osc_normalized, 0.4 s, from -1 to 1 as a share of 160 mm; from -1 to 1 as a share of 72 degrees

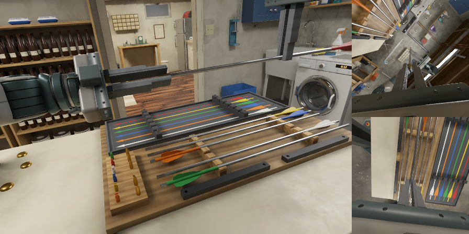R 502 -399 283, 0 0 -100, 98 -21 0, 8. L 572 -71 279, -22 -98 1, 74 -16 65, 18. Base. Camera 202 128 373, 78 -47 -42, -54 -84 -7

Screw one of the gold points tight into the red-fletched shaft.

[0.000, 0.000, 0.000, 0.000, 0.000, 0.000, 1.00, -0.003, 0.003, 0.001, 0.155, 0.704, 0.003, 0.72, 0.000, 0.000, 0.000]
